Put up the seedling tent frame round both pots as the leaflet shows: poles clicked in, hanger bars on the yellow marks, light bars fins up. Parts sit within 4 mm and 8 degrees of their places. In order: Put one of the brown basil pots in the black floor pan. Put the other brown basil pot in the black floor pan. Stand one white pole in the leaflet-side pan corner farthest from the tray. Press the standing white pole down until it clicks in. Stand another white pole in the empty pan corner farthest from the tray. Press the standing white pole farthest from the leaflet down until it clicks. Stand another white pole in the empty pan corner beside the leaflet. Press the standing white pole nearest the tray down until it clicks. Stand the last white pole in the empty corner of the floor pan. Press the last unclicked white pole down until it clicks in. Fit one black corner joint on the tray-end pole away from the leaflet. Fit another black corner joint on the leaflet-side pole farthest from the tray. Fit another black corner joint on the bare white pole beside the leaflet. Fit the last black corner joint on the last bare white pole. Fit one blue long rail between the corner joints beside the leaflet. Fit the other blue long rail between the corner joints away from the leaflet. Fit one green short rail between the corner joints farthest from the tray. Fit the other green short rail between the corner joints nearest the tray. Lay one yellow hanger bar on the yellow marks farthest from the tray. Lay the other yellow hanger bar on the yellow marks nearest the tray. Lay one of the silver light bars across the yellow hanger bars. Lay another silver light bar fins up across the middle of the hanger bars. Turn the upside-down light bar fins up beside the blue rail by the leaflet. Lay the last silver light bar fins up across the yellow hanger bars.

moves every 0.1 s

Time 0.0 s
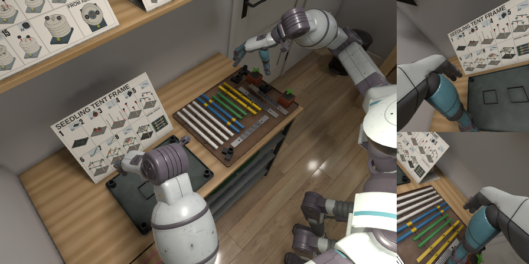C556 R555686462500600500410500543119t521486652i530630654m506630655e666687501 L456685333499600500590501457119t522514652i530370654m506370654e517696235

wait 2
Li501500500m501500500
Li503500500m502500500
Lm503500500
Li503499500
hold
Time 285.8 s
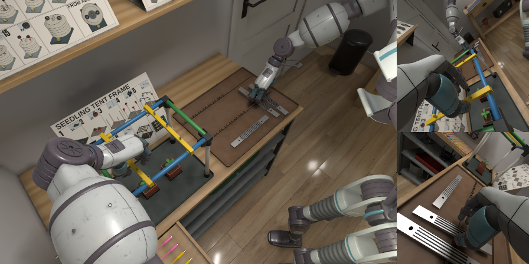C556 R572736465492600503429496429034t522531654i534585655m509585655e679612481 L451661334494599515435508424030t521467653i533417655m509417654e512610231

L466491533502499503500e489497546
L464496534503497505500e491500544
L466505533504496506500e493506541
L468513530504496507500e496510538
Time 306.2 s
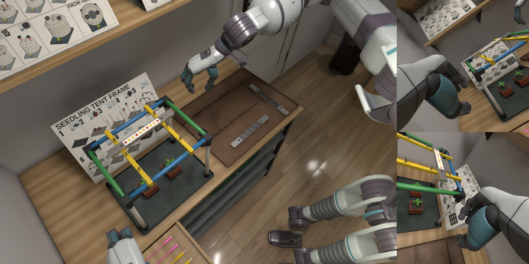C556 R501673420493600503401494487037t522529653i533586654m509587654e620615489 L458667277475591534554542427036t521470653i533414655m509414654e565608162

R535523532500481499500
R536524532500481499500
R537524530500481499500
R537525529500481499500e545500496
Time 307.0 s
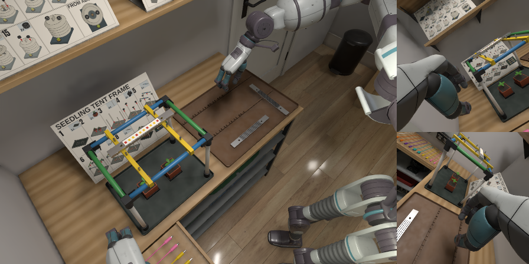C556 R532693445492600503421496439037t522529653i533586654m509587654e660614487 L458667277475591534554542427036t521470653i533414655m509414654e565608162

R541527525500492499500e534499491
R542527524500496499500e534502489
R542527523e534501488
R543528522e533500487
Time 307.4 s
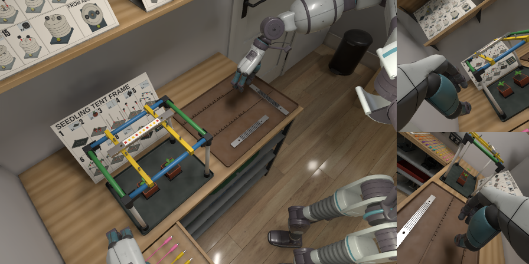C556 R550705455492600503424496435037t522529653i533586654m509587654e675614482 L458667277475591534554542427036t521470653i533414655m509414654e564608162

R542527521e533501486
R543529520
R543529519
R543528517
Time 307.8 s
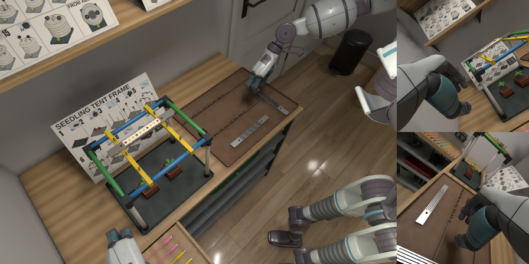C556 R568717463493600503424496435037t522529653i533586654m509587654e688614476 L458666277475591534554542427036t521470653i533414655m509414654e565608162

R542530516e526507485
R541532514e523510486
R534533511e517511489
R525532508e509511494
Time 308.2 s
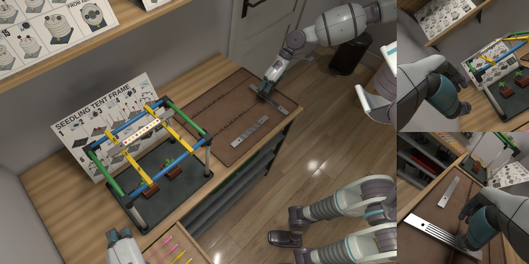C556 R584730469493600503424496435037t522529653i533586654m509587654e699618470 L458666277475591534554543427036t521470653i533414655m509414654e565608162

R514527504e501509499
R504518501e497506502
R500510500e495502503
Re498500501
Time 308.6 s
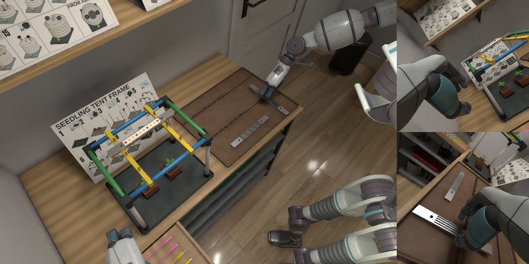C556 R586737470493600503424497435037t522529653i533586654m509587654e698621470 L458667277475591534554542427036t521470653i533414655m509414654e565608162

hold
hold
R500503500
R500507500
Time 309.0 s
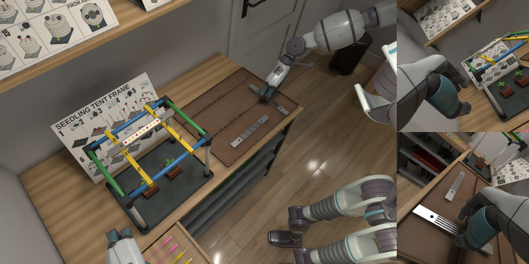C556 R586738470493600503424497435037t522529653i533586654m509587654e698621470 L458666277475591534554542427036t521470653i533414655m509414654e565608162

R500512501500500499500
R501516500
R501514500
R501510500
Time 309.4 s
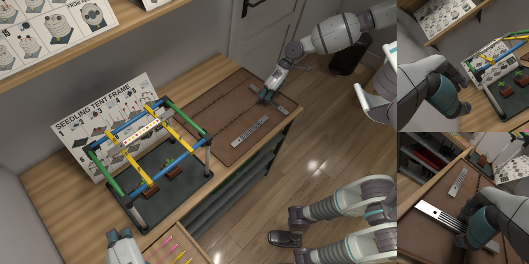C556 R586744470494600503424498435037t522529653i533586654m509587654e696623472 L458667277475591534554542427036t521470653i533414655m509414654e565608162

hold
hold
hold
Rt500502500m500499501
Rt500506500i500496501m500496501
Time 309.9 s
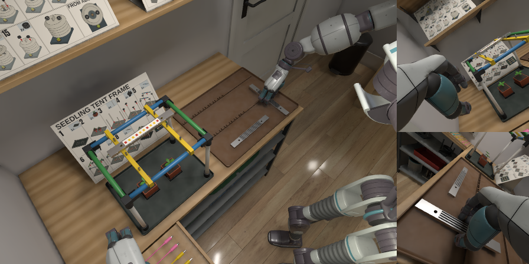C556 R586744470494600503424498435036t522530653i533586654m509586655e695624472 L458667277475591534554542427036t521470653i533414655m509414654e565608162

Rt500509500i500493501m500492501
Rt500511500i500490500m500490500
Rt500504500i500494500m500494500
Rt500500499i500498499m500498499
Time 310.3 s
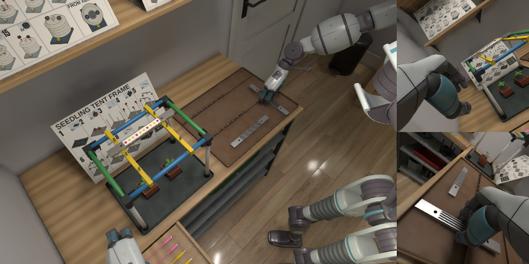C556 R586744470494600503424498435023t522536654i533579655m509579656e695624472 L458667277475591534554542427036t521470653i533414655m509414654e565608162

R500501500t501514495i499493497m500493496
Rt503529490i498486496m499486494
Rt504539485i498482494m499482492
hold
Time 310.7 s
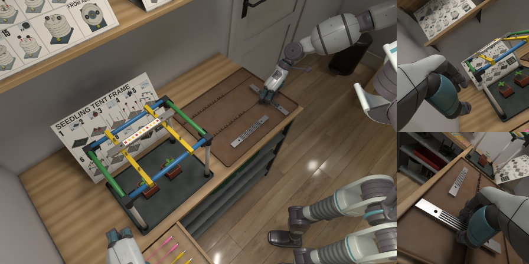C556 R586745470494600503424498435020t522538653i534578655m509578654e695624472 L458667277475591534554542427036t521470653i533414655m509414654e565608162

Ri498482493m499482492
hold
hold
L499498506
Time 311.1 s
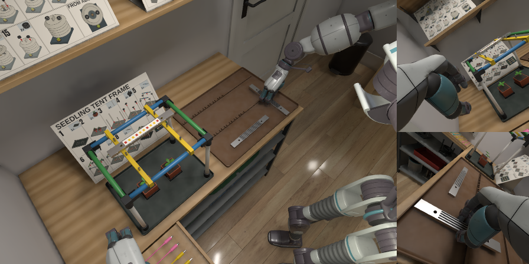C556 R586745470494600503424498435019t522538653i534578654m510578654e695624472 L458667277475591534554542427036t521470653i533414655m509414654e565608162

L498496513
L497492526498500499500
L495489538497499497500e471467524
R499500501 L493486547495498496500
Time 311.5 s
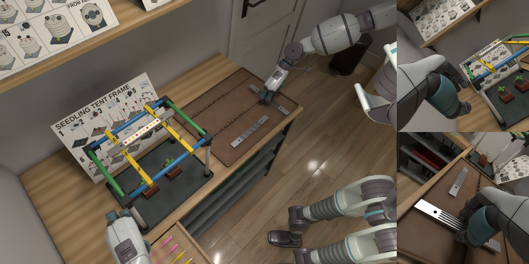C556 R586744469494600503424498435020t522538653i534578654m510578654e695624472 L456663289477592532556539427036t521470653i533414655m509414654e557601168

L492485551493498495500
L492484553493498495500e462458546
L492485552493498495500e465464547
L493485552493498495500e467468550
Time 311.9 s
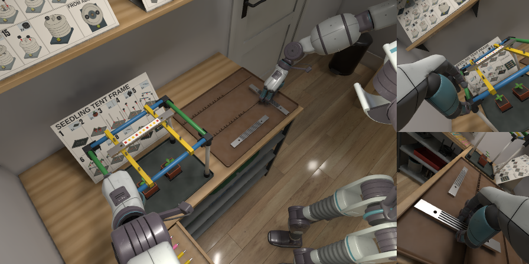C556 R586745470494600503424498435019t522538653i534578654m510578654e695624472 L453657310484596522560527425036t521470653i533414655m509414654e541584186

L492486552493498495500e469472552
L492486553493498495500e471475554
L492488554493498495500e473479556
L492489554493498495500e476482557
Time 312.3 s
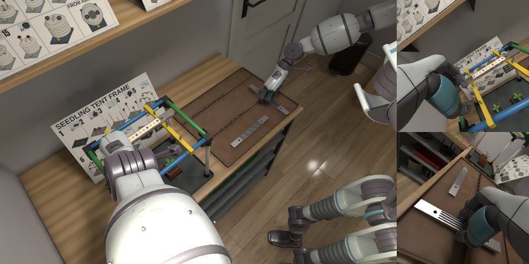C556 R586745470494600503424498435019t522538653i534578654m510578654e695624472 L450652332492599511564514424036t521470653i533414655m509414654e529573208

L492489553493498495500e478485559
Rt505537484 L492493553493498495500e480490559
L493499552494498495500e481496560
L493507544496499497500e486500549
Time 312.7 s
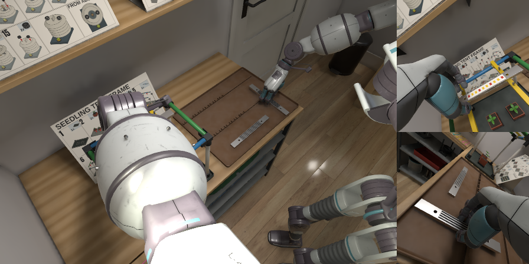C556 R586745470494600503424498435019t522539653i534578654m510578655e695624472 L447650354499600501567501426036t521470653i533414655m509414654e520569233

L495517531498499499500
L497522515
L499515504
L500508499
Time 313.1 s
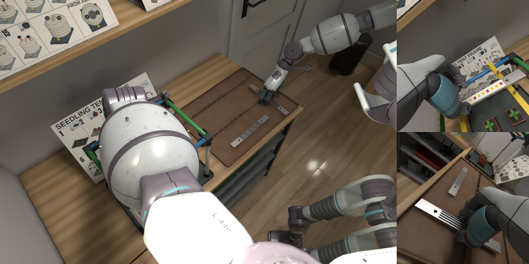C556 R586745470494600503424498435019t522539653i534578654m510578655e695624472 L446657360500600500567500426036t521470653i533414655m509414654e517572243

hold
hold
L500500500
hold
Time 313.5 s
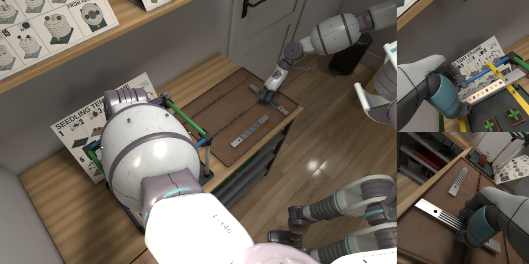C556 R586745470494600503424498435019t522539653i534578654m510578655e695624472 L446658360500600500567501426036t521470653i533414655m509414654e516572243

L500505499
L500511499500499499500
L499520500
L499524500e496508505
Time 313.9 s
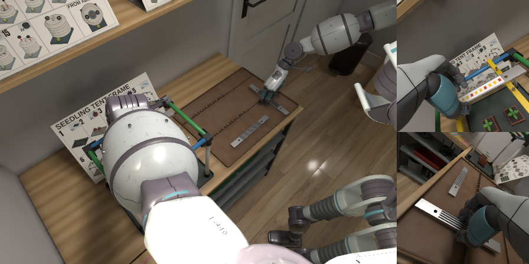C556 R586745470494600503424498435019t522539653i534578654m510578655e695624472 L446663360501600500568500427036t521470653i533414655m509414654e516575244

L500522500500500499500e497507504
L500515500
L500507500
L500503500
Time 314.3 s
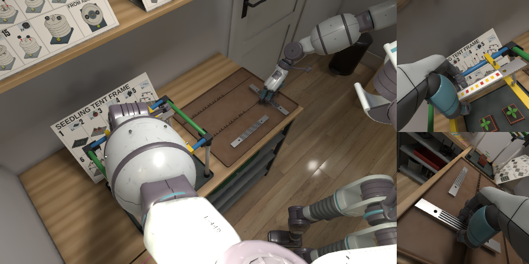C556 R586745470494600503424498435019t522539653i534578654m510578655e695624472 L446669360502600500568499427036t521470653i533414655m509414654e514577245

hold
Lt500497500i500503500m500502500
Lt500493500i500506500m500505500
Lt500490500i500509500m500508500
Lt500495500i500506500m500510500
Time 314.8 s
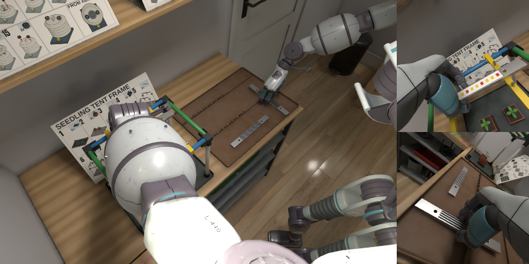C556 R586745470494600503424498435019t522539653i534578654m510578655e695624472 L446669360502600500568499427025t521465653i533419655m509418654e514577245

Lt500495500i500506500m500505500
Lt501492498i500504499m500502499
Lt502477492i499510496m499507495
Lt504464486i498516494m499514493
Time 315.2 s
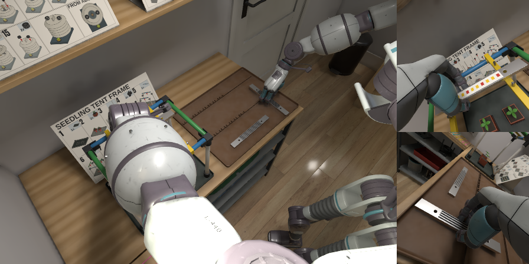C556 R586745470494600503424498435019t522539653i534578654m510578655e695624472 L446669360502600500568499427021t521463653i534421655m509421655e514577245

Lt504463484i497519493m499517492
Lt505464485i497520493m499518492
hold
hold
hold
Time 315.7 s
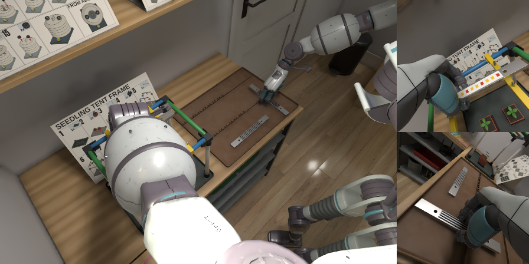C556 R586745470494600503424498435019t522539653i534578654m510578655e695624472 L446669360501600500568499427019t521461653i534421655m509421654e514577245

R500494500 L500494500
R500486500 L500487500
R500479499 L500479499
R498474499 L501476499
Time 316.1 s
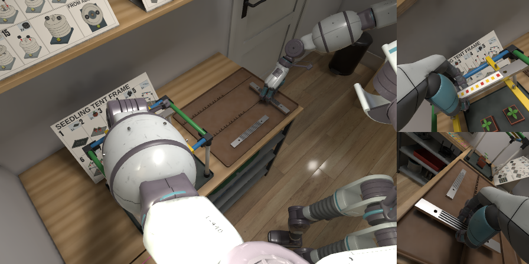C556 R586740470494600503424498435019t522539653i534578654m510579655e697622471 L446664360501600500568499427019t521461653i534421655m509421654e515576244

R488469497 L501473499e505487497
R476465493 L501472498502500501500e506487493
R466464490 L502469494507501504500e509489478
R461463488 L503467488512502507500e512492464
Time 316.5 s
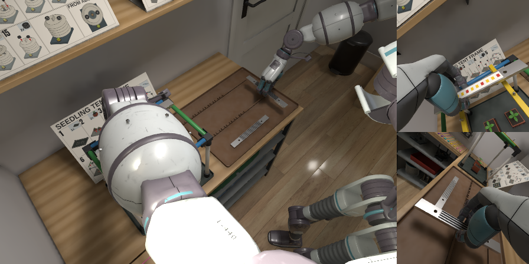C556 R578726467494600503424497435019t522539653i534578654m510578655e695616473 L446652359499600504568504426019t521461653i534421655m509421654e518571240

R460463484 L505472483514503508500e513497458
R460463482 L506477481516504508500e514502455
R460464482 L507481480516504509500e514507455
R460466482e474499512 L506484479516504509500e515511454
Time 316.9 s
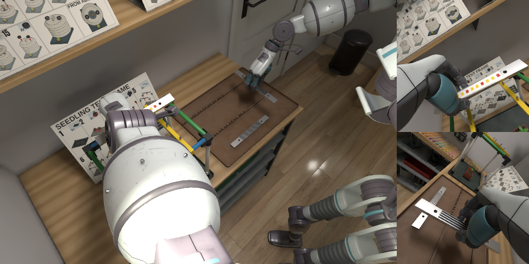C556 R561710460494600503424497435019t522539653i534578654m510578655e684612478 L448641353486596526562528427019t521461653i534421655m509421654e524570221

R459467481e473501512 L507486479517504509500
R459467480e470502512 L507488478517504508500
R460466479 L508489476516504508500
R460466478 L507490475516504509500
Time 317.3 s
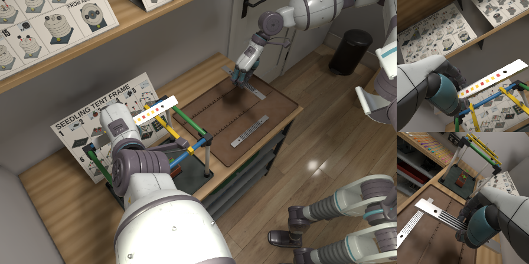C556 R543696452494600503424497435019t522539653i534578654m510578655e672613483 L451635345477585548552552433019t521461653i534421655m509421654e529583202

R461467476500504500500 L507492474517504509500
R461467476500508500500 L507493474517504508500
R462467475500512501500 L507493475517504509500
R463468474500515501500t506536485i497481494 L507494476517504509500
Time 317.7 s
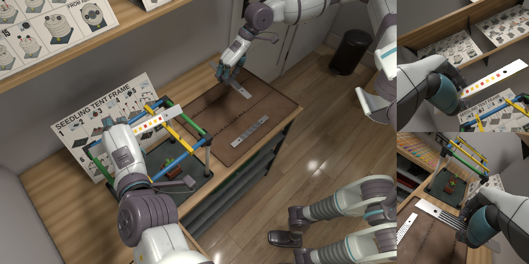C556 R529684443495600503420497441019t522539653i534578654m510578655e657613487 L453631336470570565542571443019t521461653i534421655m509421654e537608185

R463469473499517501500 L506496474517503509500
R463468472499518500500 L506496474517503509500
R463469471499519500500 L506498474517504509500e519544487
R463469470500519501500 L506497475517504509500
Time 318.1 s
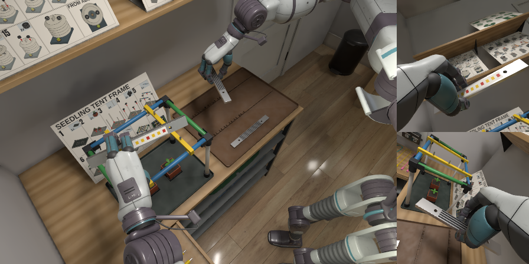C556 R511668430496600503406497466019t524539653i534579655m510578655e640614490 L456627324465546582527589462019t521461653i534421655m509421654e545629177

R463469469500519501500 L505498475516504509500
R464470468499519500500 L505498476517504509500
R465471467499519500500e436495493 L505499475517504509500
R465472466500519500500 L505500476517504509500
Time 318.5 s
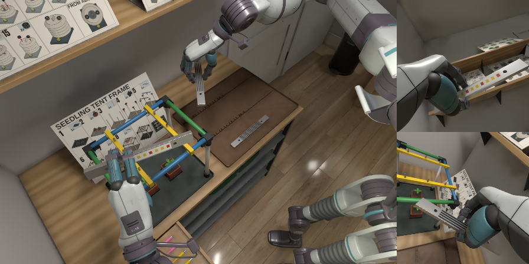C556 R498657418496600502401496489019t524539653i534579655m510578655e615614489 L459625315466524591514597480019t521461653i534421655m509421654e552640174

R466471464500518500500 L505498476517504509500
R467474463500518500500 L505500476516504508500
R467476461500519500500 L505499473515503508500
R467477460500519500500t503536485e430485469 L506498472513503507500
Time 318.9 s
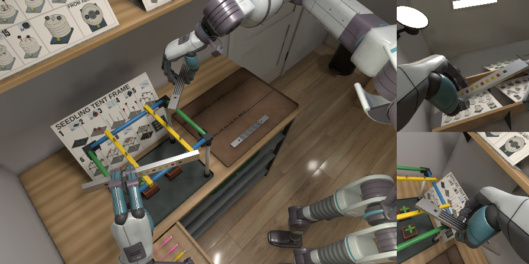C556 R482645401497600501402497519019t524539653i534579655m510578654e586610481 L462624303470496595500600504019t521461653i534421655m509421654e554647174

R468480458500519500500e432483464 L505498476509502504500t506464485i496521492
R469482456500519500500e435482459 L503497483505501502500
R470486454500518500500 L501497491
R471492453500518500500
